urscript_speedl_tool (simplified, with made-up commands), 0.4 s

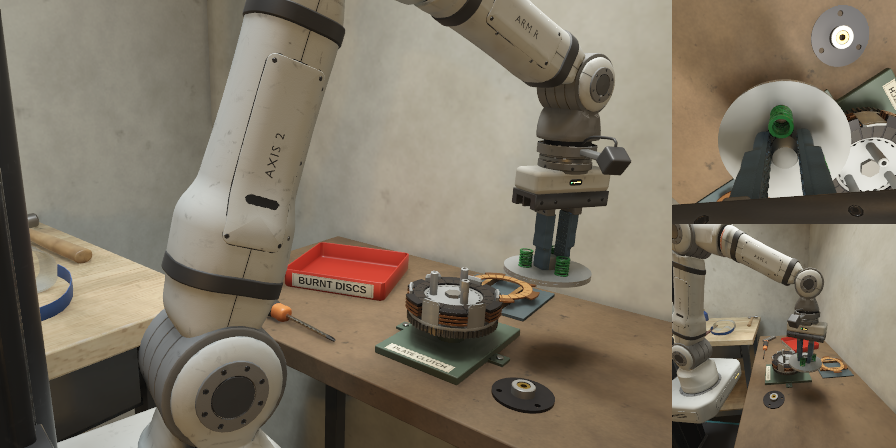R 287 237 713, -1 100 0, -95 -1 -32, 20. Camera 384, 0 26 96, 100 -2 0

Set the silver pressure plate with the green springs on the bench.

speedl(in_tool([0.049, -0.066, 0.178, 0.00, 0.00, 0.00]), a=5)
rq_move(255)
